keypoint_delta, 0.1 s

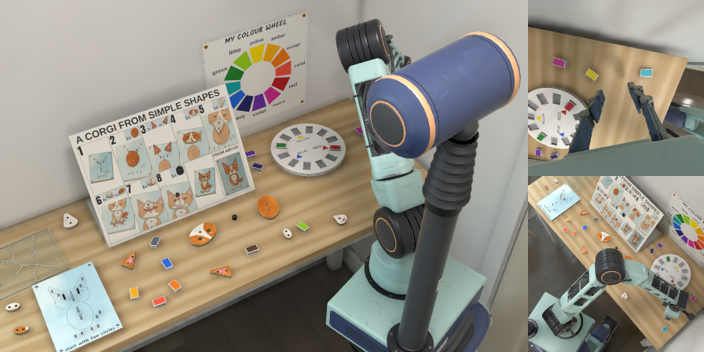R 303 1237 1370, 3 100 6, 82 1 -58, 54. Base. Camera 1314, -2 70 71, 100 2 0

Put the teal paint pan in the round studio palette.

R545507478512500513499499484
